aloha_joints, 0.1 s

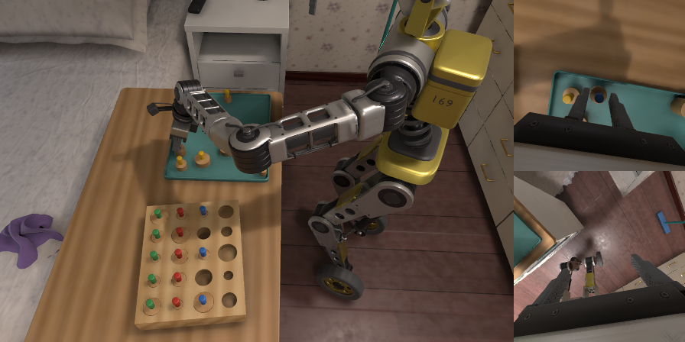R joints -25 132 30 115 124 -74 40, 380 -270 249, 0 0 -100, 0 -100 0, 110. L joints 80 48 -91 79 -111 70 -121, 571 325 60, 28 13 -95, 39 -92 0, 36. Torso joints 415. Base. Camera 13 878 923, 28 -53 -80, -89 -46 -1
[1.393, 0.838, -1.594, 1.381, -1.934, 1.227, -2.115, 0.33, -0.444, 2.303, 0.530, 2.000, 2.163, -1.287, 0.699, 1.00, 0.415, 0.000, 0.000, 0.000]

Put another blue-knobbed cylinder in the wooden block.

[1.385, 0.836, -1.596, 1.378, -1.938, 1.218, -2.113, 0.33, -0.444, 2.304, 0.530, 2.000, 2.163, -1.287, 0.699, 1.00, 0.415, 0.000, 0.000, 0.000]
